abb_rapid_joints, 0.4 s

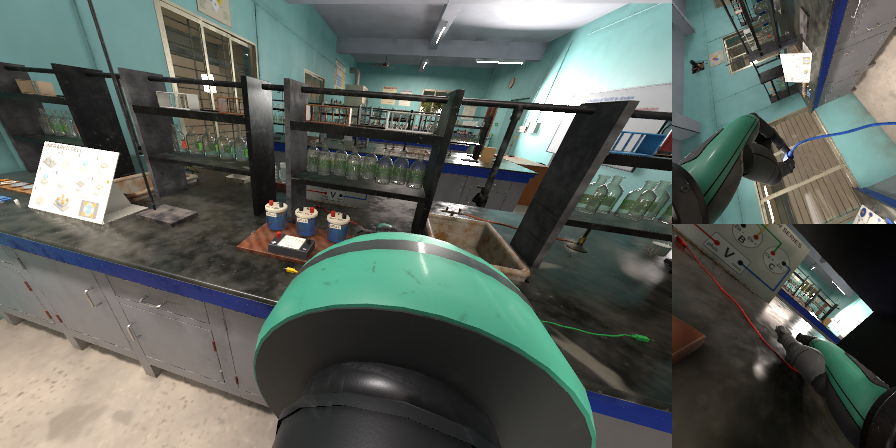R joints -3 55 78 29 7 -22 12, 56 -973 -13, 0 -42 -91, 1 -91 42, 0, tips 64 96 80, 23 80 105, 4 82 111, -14 78 106, -31 69 91. L joints 87 31 -37 104 45 -81 -46, 586 131 490, 88 32 -34, -34 94 0, 1, tips 15 -35 124, 16 -58 125, 7 -45 64, -10 -42 57, -22 -42 52. Torso joints 288. Base. Head -75 26. Camera 60 -85 493, 20 -87 -45, -96 -26 8
T_ROB_R: MoveAbsJ [-2.8,55.0,78.3,29.3,6.9,-22.0,11.5], vmax, fine, tool0;
T_ROB_R: g_MoveTo 0.0;
T_ROB_R: Set_thumb [64.3,95.7,79.9];
T_ROB_R: Set_index [23.3,80.3,105.0];
T_ROB_R: Set_middle [4.2,82.2,111.4];
T_ROB_R: Set_ring [-13.6,78.2,105.5];
T_ROB_R: Set_little [-31.5,68.6,91.1];
T_ROB_L: MoveAbsJ [87.5,31.4,-36.7,103.9,45.2,-80.7,-45.5], vmax, fine, tool0;
T_ROB_L: g_MoveTo 1.4;
T_ROB_L: Set_thumb [15.3,-34.9,124.0];
T_ROB_L: Set_index [15.9,-57.6,125.4];
T_ROB_L: Set_middle [6.8,-45.1,63.9];
T_ROB_L: Set_ring [-10.0,-42.2,57.3];
T_ROB_L: Set_little [-21.8,-41.6,51.8];
Set_torso [287.7];
Set_base [0.0,0.0,0.0];
Set_head [-74.9,25.9];

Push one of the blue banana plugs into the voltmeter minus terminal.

T_ROB_R: MoveAbsJ [-1.7,58.0,77.4,23.5,8.1,-19.3,10.3], vmax, fine, tool0;
T_ROB_R: Set_thumb [64.1,95.8,79.9];
T_ROB_R: Set_index [23.3,80.2,105.0];
T_ROB_R: Set_middle [5.2,84.3,111.1];
T_ROB_R: Set_ring [-13.6,78.1,105.5];
T_ROB_R: Set_little [-31.5,68.5,91.0];
T_ROB_L: MoveAbsJ [87.9,30.8,-37.2,103.8,44.7,-81.1,-45.2], vmax, fine, tool0;
T_ROB_L: g_MoveTo 0.0;
T_ROB_L: Set_thumb [16.1,-42.2,122.0];
T_ROB_L: Set_index [17.0,-50.8,123.2];
T_ROB_L: Set_middle [6.6,-45.1,63.3];
T_ROB_L: Set_ring [-10.0,-42.2,57.2];
T_ROB_L: Set_little [-21.3,-41.3,51.3];
Set_base [-2.1,51.9,0.0];
Set_head [-74.8,26.0];
